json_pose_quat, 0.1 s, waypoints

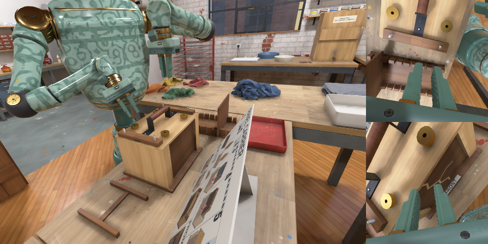R 349 -53 197, 59 16 -79, -24 -90 -36, 22. L 383 95 321, 1 0 -100, -90 -43 -1, 15. Base. Camera 962 -253 457, -73 51 -46, 60 80 -7
{"right": {"position": [0.349, -0.053, 0.197], "rotation": [0.141, -0.931, 0.172, -0.289], "gripper": 0.022}, "left": {"position": [0.383, 0.095, 0.321], "rotation": [0.003, -0.845, 0.535, -0.006], "gripper": 0.015}, "base": [0.000, 0.000, 0.000]}

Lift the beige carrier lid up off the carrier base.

{"right": {"position": [0.353, -0.052, 0.186], "rotation": [0.364, -0.788, 0.418, -0.268]}, "left": {"position": [0.383, 0.093, 0.320], "rotation": [0.001, -0.849, 0.529, -0.003]}, "base": [0.000, 0.000, -0.001]}
